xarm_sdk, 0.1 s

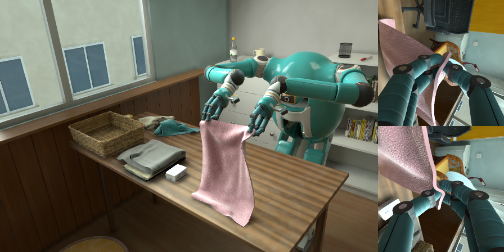R 726 -87 1084, 85 0 -52, 52 0 85, 0, tips 0 -6 146, 12 5 147, -12 5 149. L 723 116 1082, 85 0 -53, 53 0 85, 0, tips 0 9 147, 12 -6 147, -12 -3 148. Base. Camera 1603 653 1557, -66 -64 -40, -67 74 -6
right.set_servo_cartesian([725.9, -86.6, 1084.3, 121.6, 0.0, 90.0])
right.set_gripper_position(0)
right.move_thumb(0.0, -6.4, 146.2)
right.move_index(11.5, 5.4, 147.1)
right.move_middle(-11.5, 5.0, 148.6)
left.set_servo_cartesian([722.6, 116.5, 1081.6, 121.8, -0.3, 90.0])
left.set_gripper_position(0)
left.move_thumb(0.0, 8.8, 146.7)
left.move_index(11.5, -6.1, 147.2)
left.move_middle(-11.5, -3.3, 147.9)
base.move(0.0, 0.0, 0.0)

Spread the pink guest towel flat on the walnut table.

right.set_servo_cartesian([700.3, -86.8, 1056.0, 124.0, 0.4, 90.0])
right.set_gripper_position(2)
right.move_thumb(0.0, 12.2, 135.9)
right.move_index(11.5, -8.2, 140.5)
right.move_middle(-11.5, -12.1, 139.4)
left.set_servo_cartesian([696.0, 116.1, 1053.2, 124.2, 0.1, 90.0])
left.move_thumb(0.0, -10.6, 137.2)
left.move_index(11.5, 8.8, 140.2)
left.move_middle(-11.5, 12.6, 140.0)
base.move(0.1, 0.0, 0.0)
